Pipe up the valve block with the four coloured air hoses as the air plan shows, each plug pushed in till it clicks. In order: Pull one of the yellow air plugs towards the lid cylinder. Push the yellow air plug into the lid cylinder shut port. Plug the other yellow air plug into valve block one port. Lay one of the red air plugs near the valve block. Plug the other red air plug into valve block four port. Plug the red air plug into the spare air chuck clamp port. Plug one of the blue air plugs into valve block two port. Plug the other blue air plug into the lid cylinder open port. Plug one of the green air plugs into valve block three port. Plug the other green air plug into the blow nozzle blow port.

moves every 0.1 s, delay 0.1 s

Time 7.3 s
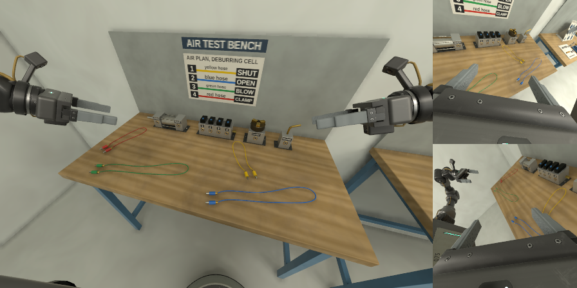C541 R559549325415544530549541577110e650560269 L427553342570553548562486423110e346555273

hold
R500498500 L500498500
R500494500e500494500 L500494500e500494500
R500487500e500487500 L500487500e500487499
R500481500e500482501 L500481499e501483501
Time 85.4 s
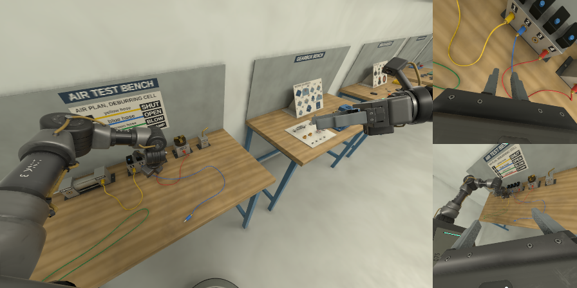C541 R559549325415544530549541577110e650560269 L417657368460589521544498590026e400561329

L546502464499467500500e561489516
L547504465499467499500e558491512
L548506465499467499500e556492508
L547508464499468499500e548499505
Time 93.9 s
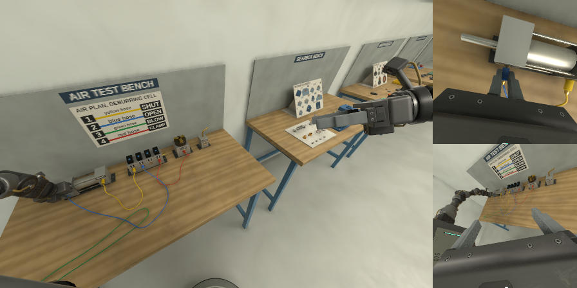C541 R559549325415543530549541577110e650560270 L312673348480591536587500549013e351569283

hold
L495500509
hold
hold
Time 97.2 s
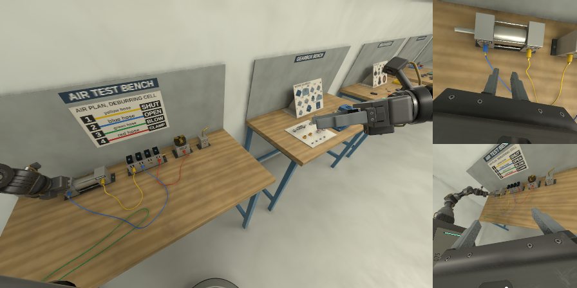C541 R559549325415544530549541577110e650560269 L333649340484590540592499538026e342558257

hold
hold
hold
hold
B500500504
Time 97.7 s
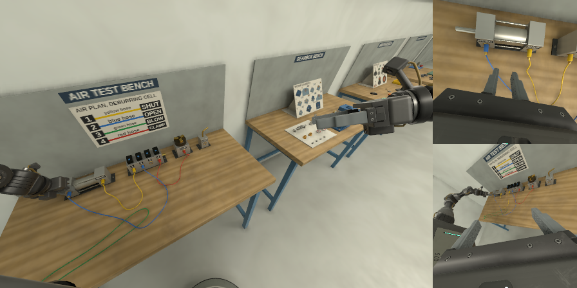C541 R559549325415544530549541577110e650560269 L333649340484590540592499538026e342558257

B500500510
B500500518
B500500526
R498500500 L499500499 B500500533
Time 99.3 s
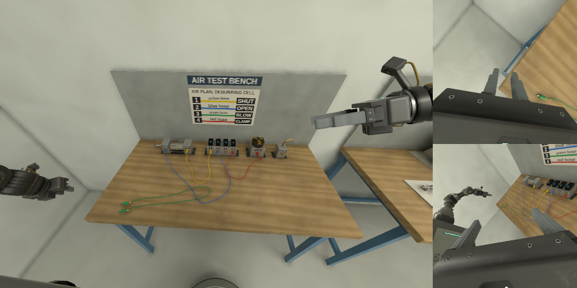C541 R559549325415544530549541577110e651560265 L333649339484590540592499538026e343558261

B500500584
B500500584
B500500582
B500500578
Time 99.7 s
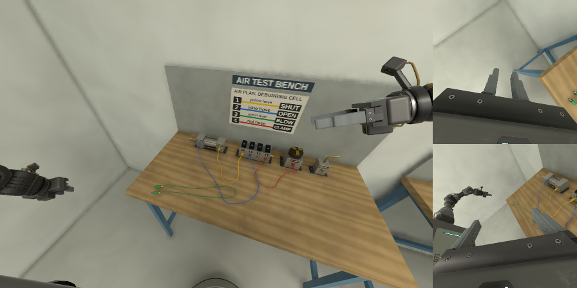C541 R559549325415544530549541577110e651560265 L333649339484590540592499538026e343558261

B500500576
B500500574
B499500571
B499500566
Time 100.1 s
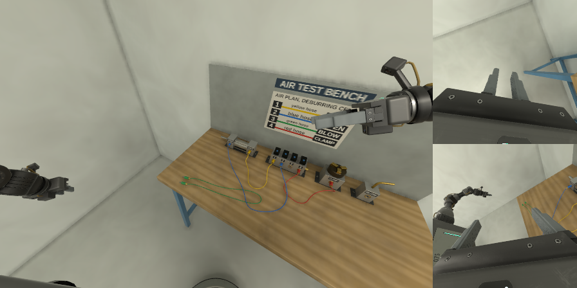C541 R559549325415544530549541577110e651560265 L333649339484590540592499538026e343558260

B500500561
B500500556
L501500501 B500500549
R502500500 B500500543
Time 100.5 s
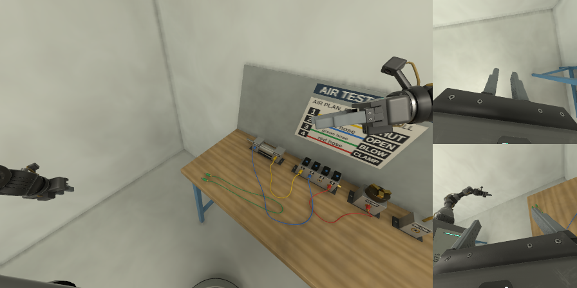C541 R559549325415544530549541577110e651560267 L333649339484590540592499538026e343558259

B500500537
L501499500 B500500531
R501500499 B500500523
L501499501 B500500515
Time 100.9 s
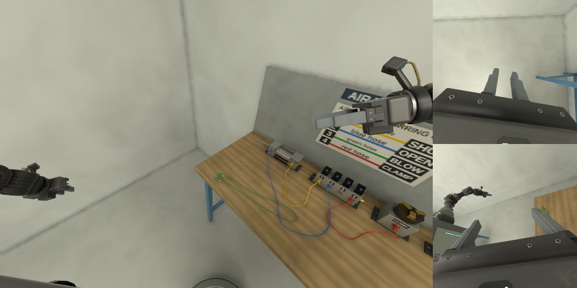C541 R559549325415544530549541577110e650560268 L333649340484590540592499538026e343558258

R502500499 L502499502 B500500508
hold
L501500500
hold
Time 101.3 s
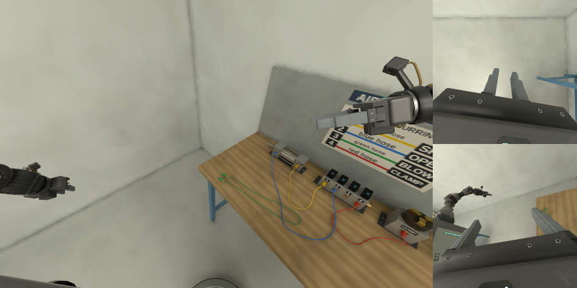C541 R559549325415544530549541577110e650560269 L333649340484590540592499538026e342558257

hold
hold
R496505509500500501460 L510499503500502500500
R492511519499500501460 L523497507501505500500
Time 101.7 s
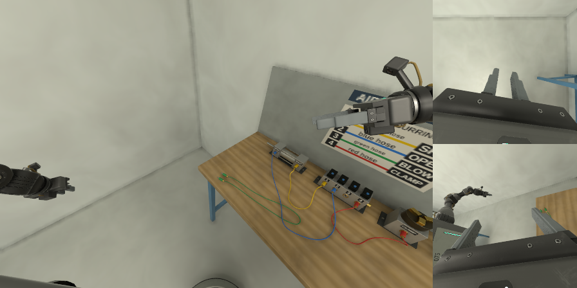C541 R559549325415543530549541577110e650560269 L334649340484590540592499538026e342558257

R486519533499500502460 L539495512501510500500
R482526544499500502460 L551495515501512500500
R478534549499500502460 L560494518501514500500
R476538549499501501460 L563493519501515500500
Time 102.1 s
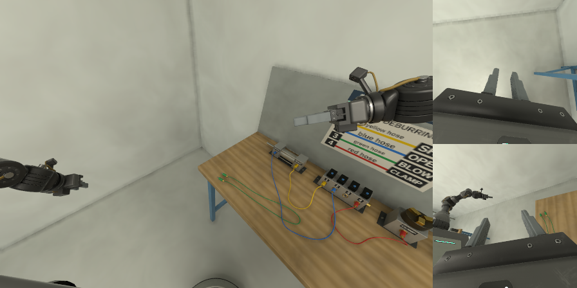C541 R553557339414542529547543577061e645564278 L350647345489589544597499525026e343558260

R476543546498502500472 L563493518502516500500
R476546542499502498500 L565492517502516500500
R477550538499502496500 L564493517502516500500e511497534
R477553536499502495500 L565492518502516500500
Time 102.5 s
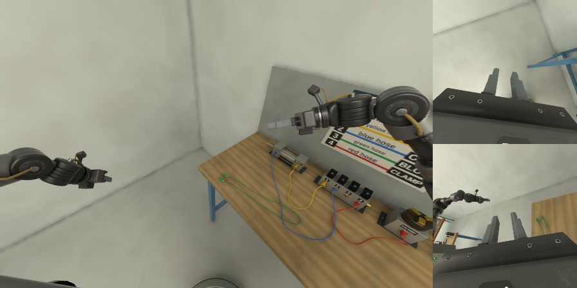C541 R544574357415543529548545575026e635572289 L376644352499588547600499504026e345558269

R477556533499502493500 L564492518501515500500
R477559530500502492500 L564493517501515500500
R479561525500501491500 L562493517502515500500
R480562521500501490500 L557493515502514500500
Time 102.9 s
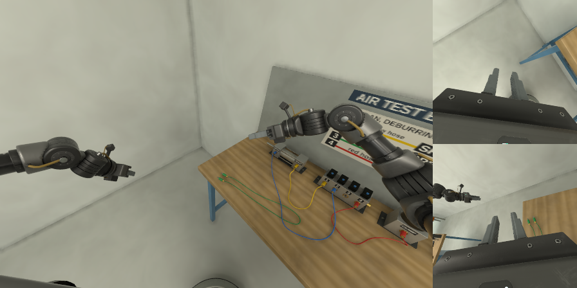C541 R534597369420551530554541574026e623578298 L401641359508587548598500483026e351557285

R481562518501501489500 L544494511501510500500
R482564515502500487500 L530496507500507499500
R484566512502499486500 L515498503500504499500
R485566510502498485500
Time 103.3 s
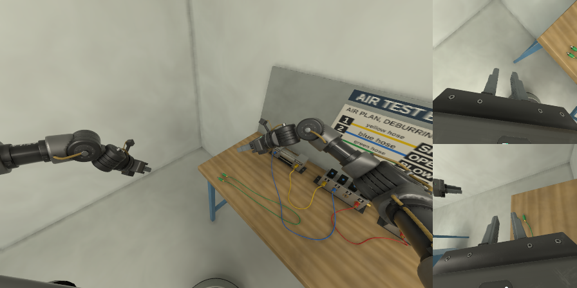C541 R527622376428563530559531575026e612584304 L417639363515587547595500470026e358557296

R487567507503498484500 L500500500
R490568505503497482500
R494566503504496481500
R496561503504496482500
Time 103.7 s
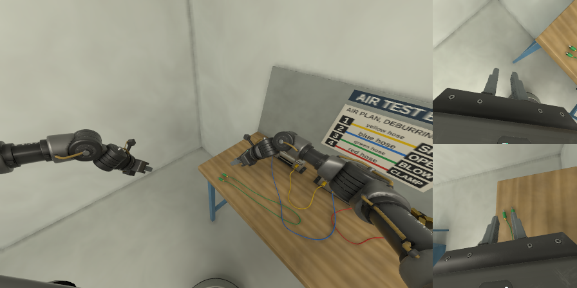C541 R522649379443577530561515578026e599589309 L418639363516587547595500469026e359557297

R497547501504496485500
R498531501503497489500
R499515500
R501506499
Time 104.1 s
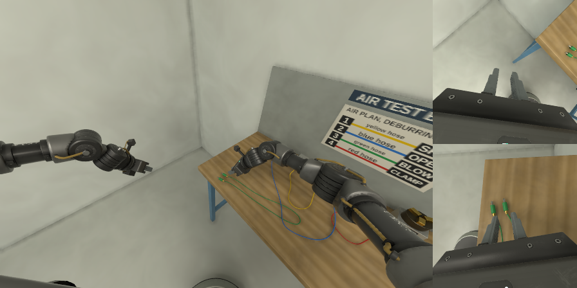C541 R521666380456585531558501581026e588593311 L418640363516587547595500469026e359557297

hold
R500500500 L500500499
hold
R500500500 L500500500
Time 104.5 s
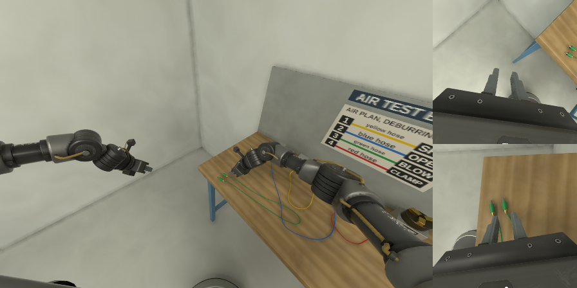C541 R521667380457585531558500581026e587593311 L417639363516587547595500469026e359557297

hold
R500501500
R496509503500501500500
R491518507
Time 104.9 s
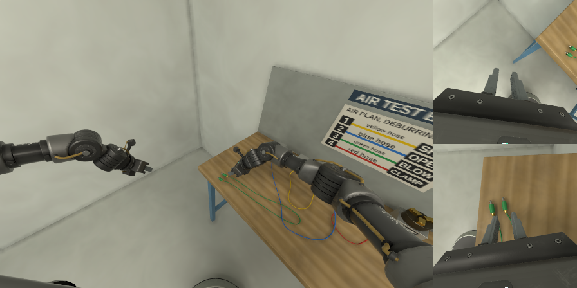C541 R521668380457585531558500581026e587593311 L418639363516587547595500469026e359557297

R485528510500501499500
R482533512500501499500
R485529510
R491519507
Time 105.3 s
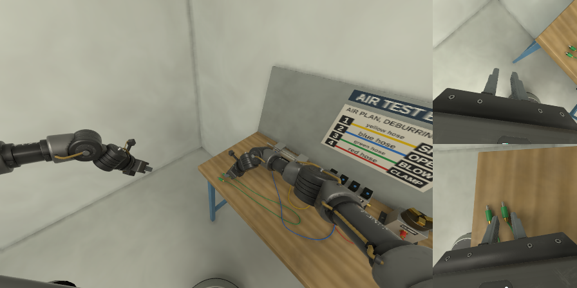C541 R515679384458585531559500580026e575596312 L418639363516587547595500469026e359557297

R496509504
hold
hold
R501500500500500500474
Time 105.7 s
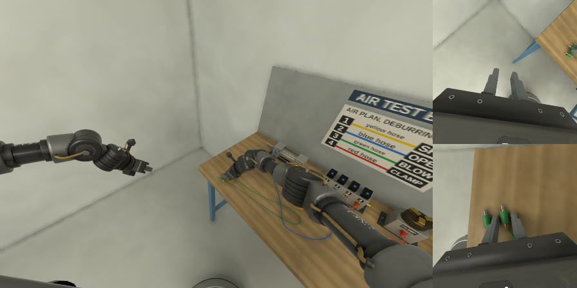C541 R513682386458585531560500580026e565597312 L418639363516587547595500469026e359557297

R500500500
hold
hold
hold
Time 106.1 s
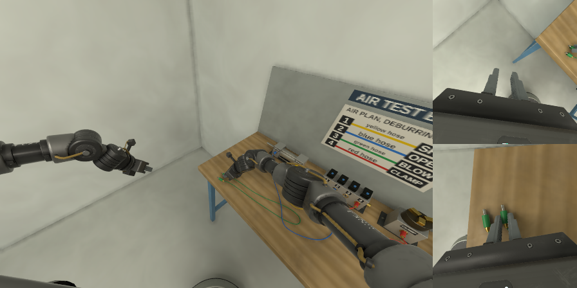C541 R513682386458585531560500580014e565597312 L418640363516587547595500469026e359557297

hold
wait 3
R501490499
R505478497500501500500
R515465493500504500500
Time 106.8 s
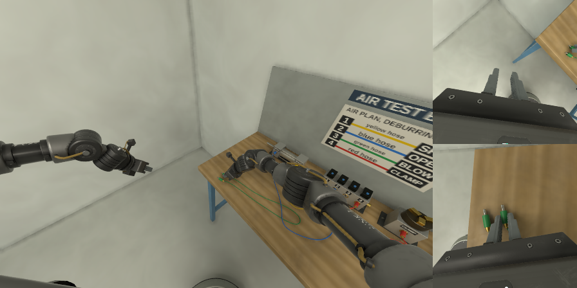C541 R513681385458585531560500580013e566597312 L418640363516587547595500469026e359557297

R526460489500508500500
R542466484500514501500 L501499499
R554479479500520501500
R561489476500524500500
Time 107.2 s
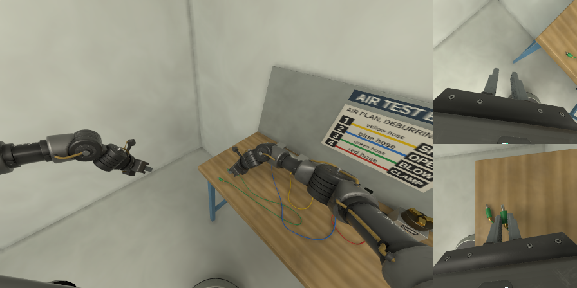C541 R523667382462585536568499573013e588594310 L418640363516587547595500469026e359557297

R563493476500525500500e554510469
R563495477499525500500e548508468
R564497476499525500500
R564497475500525500500
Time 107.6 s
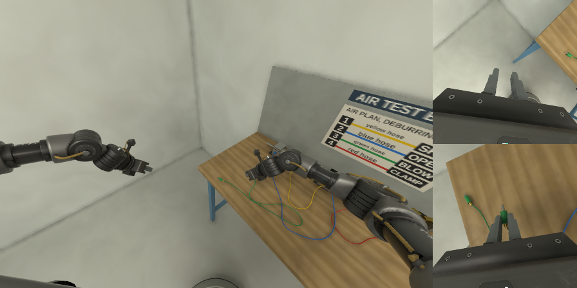C541 R547664372475585547588500547013e611598298 L418639363516587547595500469026e359557297

R565498475500526500500
R565498475500526500500
R564500475499525500500
R563501475500525500500
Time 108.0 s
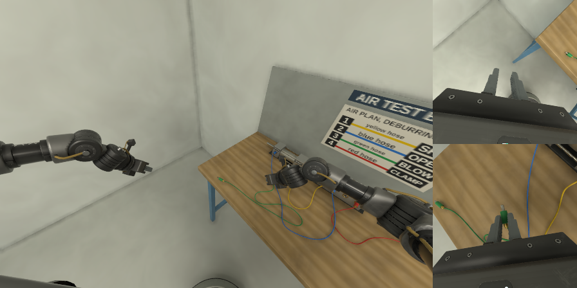C541 R573662362493585553599500513013e626598285 L418640363516587547595500469026e359557297

R564502474500525500500
R563502474500525500500
R563503474499525500500
R564505474499525499500
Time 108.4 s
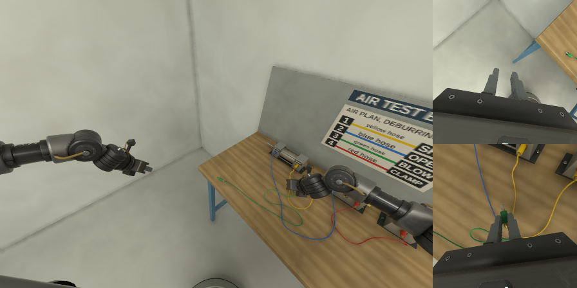C541 R598663352510585552598501479013e637596273 L418640363516587547595500469026e359557297

R563506473500525499500
R563506473500525500500
R562506473500525500500
R561507476500524500500
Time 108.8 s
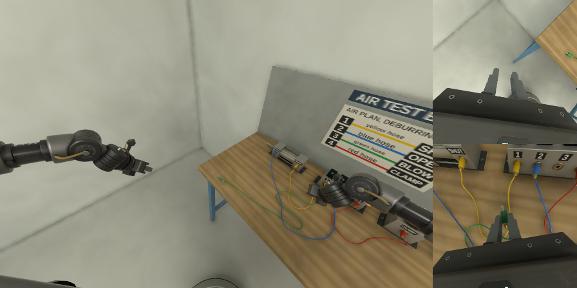C541 R623665341528585545585501447013e645592263 L418640363516587547595500469026e359557297

R559509482500521500500
R553512494500516500500
R545515505500510499500
R532514512
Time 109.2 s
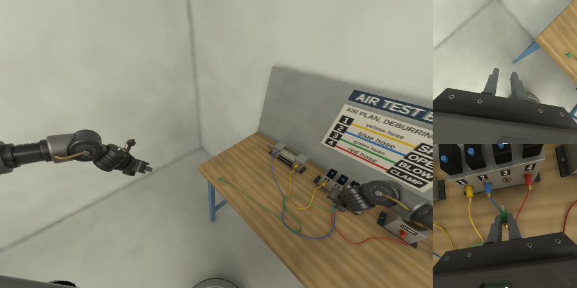C541 R647669334539585535566501425013e648590256 L418639363516587547595500469026e359557297

R521511513500501500500
R510506509
hold
hold
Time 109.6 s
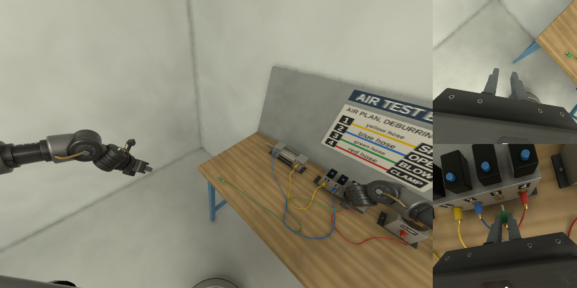C541 R657673338540585533563500422013e647591258 L418640363516587547595500469026e359557297

hold
hold
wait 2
R499500501
hold
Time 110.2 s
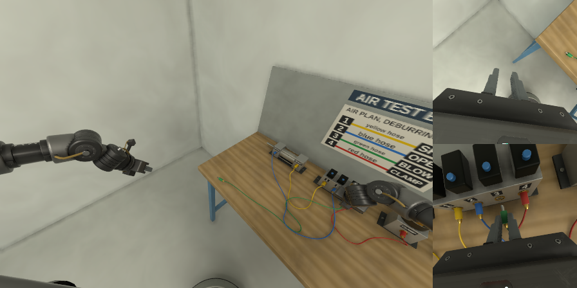C541 R657673339540585533563501422013e647591258 L418640363516587547595500469026e359557297

hold
hold
R503499503
R506498506500500499500
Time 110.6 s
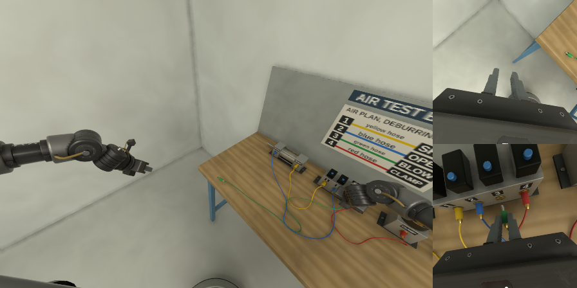C541 R657674339540585533563501422013e647592259 L418640363516587547595500469026e359557297

R508498507
R508499507
R508500506
R507500506
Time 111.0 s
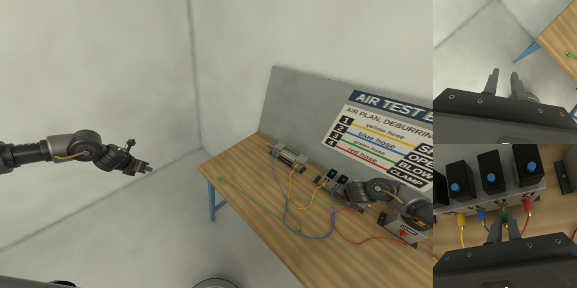C541 R660673342541585533563500422013e646592260 L418640363516587547595500469026e359557297

R508499507500500500500
R509499507
R509499508
R510499509
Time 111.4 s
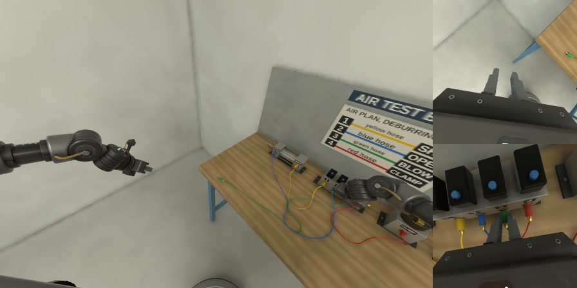C541 R662673344540586532563499423013e646592263 L418639363516587547595500469026e359557298

R509499509 L501500501
R507499507
hold
hold
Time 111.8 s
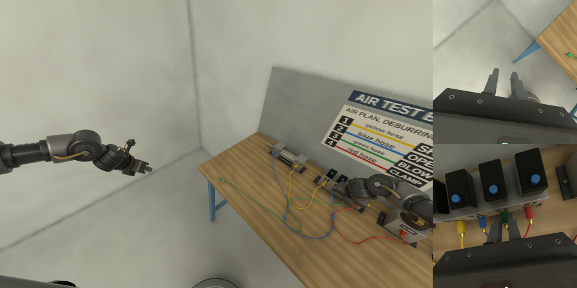C541 R663673345540586532563499422013e645592264 L418639363516587548595500469026e359557298

hold
R502499503
R498499500
R497499499
hold
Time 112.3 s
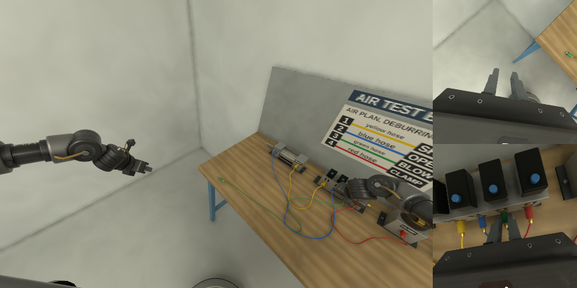C541 R662673344541585532563499422013e645592262 L417639363516587547595500469026e359557297

R498498498 L499500499
hold
hold
R498499499500500500512
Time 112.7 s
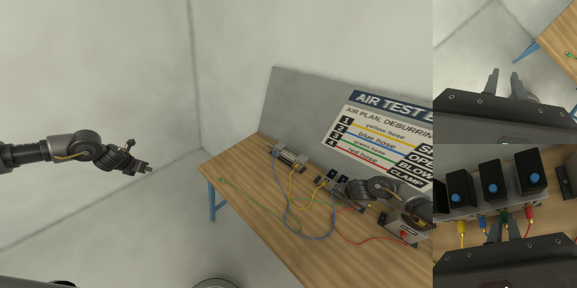C541 R662673343541585533563500422013e645591261 L418639363516587547595500469026e359557297

R499499500
hold
hold
R500500501
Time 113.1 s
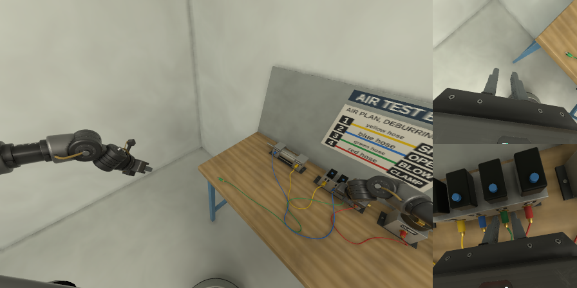C541 R662673344541585533563500422025e645592262 L418639363516587547595500469026e359557297

R500499500
R496491497
R490481493500499500500
R477471492500496500500
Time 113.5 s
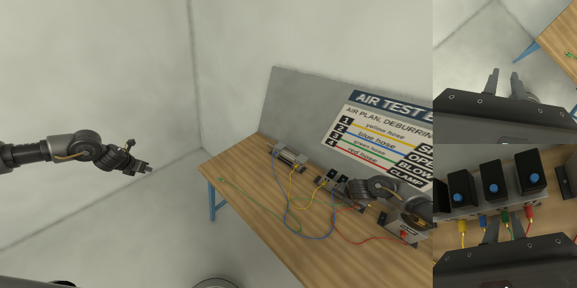C541 R661672343541585533563500422025e645591261 L418640363516587547595500469026e359557297

R463466493500492500500
R449472501500485500500e503490503
R440483510499480500500 Le500497501
R434492516499476500500
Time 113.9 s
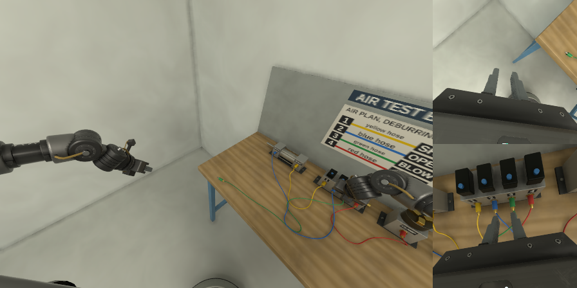C541 R648660342537585538571500429025e648587260 L418639363516587547595500469026e359557297

R432495518499475500500
R432497517500474500500
R431497517500474501500 L500500500
R432498516500475501500
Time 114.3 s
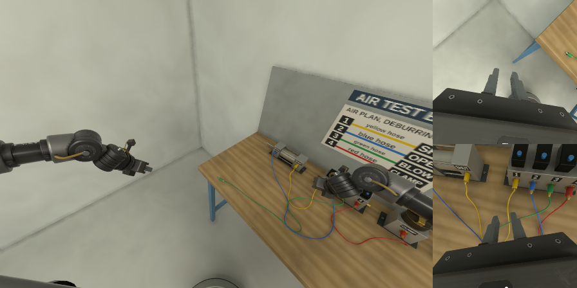C541 R622658348524585547590499457025e644589266 L418640363516587547595500469026e359556297

R433499517500475501500
R433502517500475500500
R432504516500475500500
R432505515500475500500
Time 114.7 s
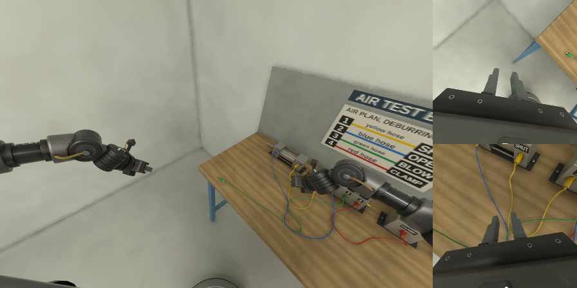C541 R595657355505585552600500490025e637593276 L418640363516587547595500469026e359556297

R432505515500475501500
R433506515500475501500
R434507515500475501500
R433508514500474500500
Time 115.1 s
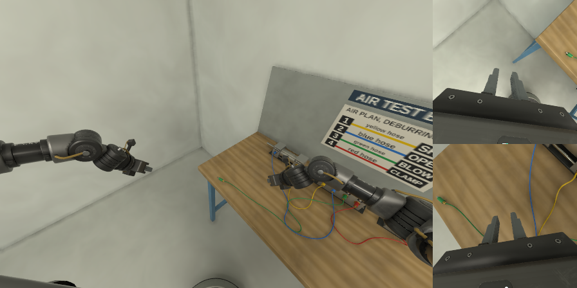C541 R568660361487585551597500525025e626597286 L418640363516587547595500469026e359556297

R434508513500475500500
R434509513500475500500
R435509513500476501500
R437510512500477501500
